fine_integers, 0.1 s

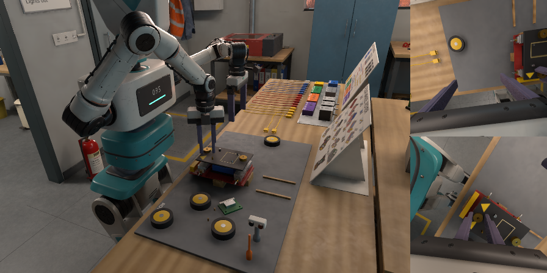R 304 59 114, 0 0 -100, 91 42 0, 34. L 339 294 176, 0 0 -100, -1 -100 0, 128. Base. Camera 732 -789 658, -41 79 -46, 90 43 -5
30420,5860,11428,-16852,-26487,65,3420,33928,29415,17617,31414,-151,-43,12800,0,0,0

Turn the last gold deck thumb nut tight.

30310,5861,11487,-13995,-28107,64,3991,33914,29419,17649,31406,-158,-40,12800,-3,-4,-2
